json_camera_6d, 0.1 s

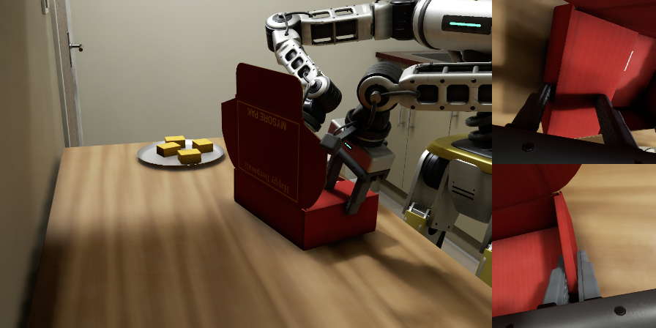R 41 28 1053, -57 82 -5, -49 -29 82, 9. L 161 52 875, -18 79 59, -46 -59 66, 55. Base. Camera 405, 1 -95 -32
{"right": {"position": [0.041, 0.028, 1.053], "rotation": [-0.661, -0.493, -0.566, -0.491, -0.286, 0.823], "gripper": 0.009}, "left": {"position": [0.161, 0.052, 0.875], "rotation": [-0.870, 0.153, -0.468, -0.460, -0.595, 0.660], "gripper": 0.055}, "base": [0.000, 0.000, 0.000]}

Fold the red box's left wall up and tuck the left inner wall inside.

{"right": {"position": [0.041, 0.028, 1.053], "rotation": [-0.662, -0.492, -0.566, -0.492, -0.284, 0.823], "gripper": 0.007}, "left": {"position": [0.159, 0.056, 0.875], "rotation": [-0.869, 0.110, -0.482, -0.453, -0.568, 0.687], "gripper": 0.055}, "base": [0.000, 0.000, 0.000]}
